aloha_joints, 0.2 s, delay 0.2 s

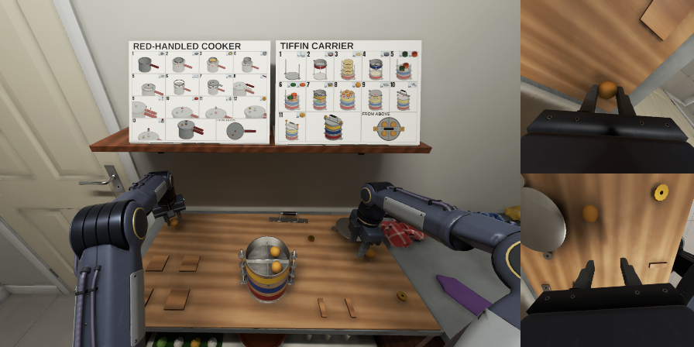R joints 27 25 25 87 -32 72 -85, 485 -332 108, 0 0 -100, -100 -2 0, 47. L joints -4 46 -26 59 -3 63 14, 629 359 84, 16 8 -98, -45 89 0, 33. Torso joints 435. Base. Head 0 31. Camera 64 0 652, 86 0 -51, 0 -100 0
[-0.066, 0.795, -0.459, 1.027, -0.060, 1.104, 0.238, 0.30, 0.466, 0.441, 0.436, 1.512, -0.559, 1.253, -1.475, 0.43, 0.435, 0.000, 0.000, 0.000, 0.001, 0.537]

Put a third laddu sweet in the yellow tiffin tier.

[-0.339, 0.670, -0.544, 1.287, -0.111, 1.063, 0.481, 0.29, 0.586, 0.568, 0.426, 1.347, -0.604, 1.238, -1.838, 0.43, 0.436, 0.000, 0.000, 0.000, -0.002, 0.540]
